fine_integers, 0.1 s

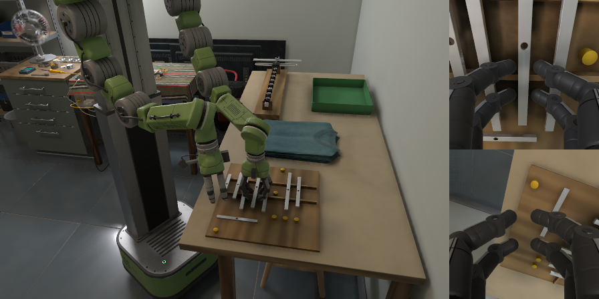R 607 -154 161, 18 0 -98, -77 62 -14, 14, tips 18 -15 147, 18 15 147, -18 15 146, -18 -15 147. L 583 42 29, 0 0 -100, 84 54 0, 18, tips 19 17 146, 18 -17 147, -18 -17 147, -18 17 147. Base. Camera 1196 -674 827, -61 58 -54, 71 71 -4
60710,-15365,16150,-12907,26789,-1198,1404,1845,-1500,14669,1842,1505,14671,-1842,1477,14639,-1842,-1507,14660,58270,4219,2903,-15107,-27528,-13,1777,1885,1704,14631,1842,-1672,14674,-1842,-1696,14673,-1842,1670,14672,0,0,0

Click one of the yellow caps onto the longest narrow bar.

60795,-15480,15364,-11908,27151,-1097,1856,1845,-1900,14669,1842,1905,14671,-1842,1977,14639,-1842,-1907,14660,58273,4204,2911,-15105,-27525,-16,1261,1885,1304,14631,1842,-1172,14674,-1842,-1196,14673,-1842,1170,14672,1,22,1
